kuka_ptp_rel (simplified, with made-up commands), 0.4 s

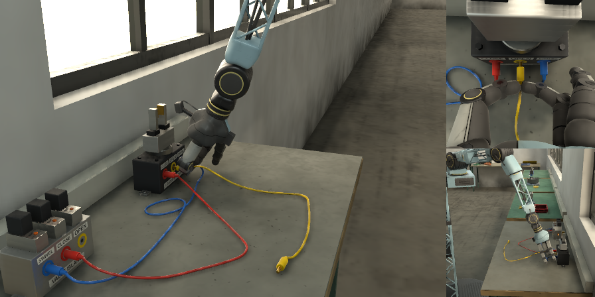R joints 59 76 10 85 -52 -5 106, 593 -606 50, 40 -21 -89, -39 -92 4, 0, tips 0 -12 157, 30 103 173, 0 10 160, -30 103 172. Torso joints 851. Camera 499 535 514, 1 -94 -34, -100 -1 0

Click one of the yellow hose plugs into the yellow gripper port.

PTP_REL {A1 0.51, A2 0.69, A3 1.42, A4 -1.52, A5 -0.44, A6 1.56, A7 -0.32}
SET_thumb({thumb_x 0.0, thumb_y 2.0, thumb_z -1.1})
SET_index({index_x 0.0, index_y -4.2, index_z 2.1})
SET_middle({middle_x 0.0, middle_y -2.9, middle_z -1.0})
SET_ring({ring_x 0.0, ring_y -5.7, ring_z 3.3})
